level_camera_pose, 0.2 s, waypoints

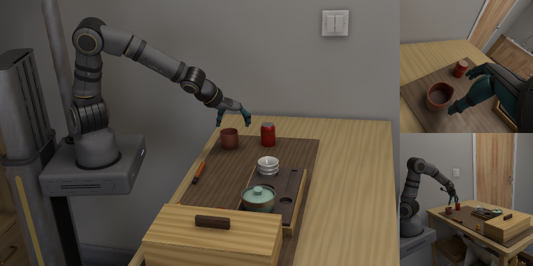R 48 656 1465, 1 95 30, 100 -1 -2, 78, tips 13 -6 105, 18 84 105, 3 84 106. Base. Camera 767, -4 42 91, 100 8 0
R512664616501595530600499498078t500500500i500500500m500500500 B500500500

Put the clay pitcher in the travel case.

R508667625499595530600500503077
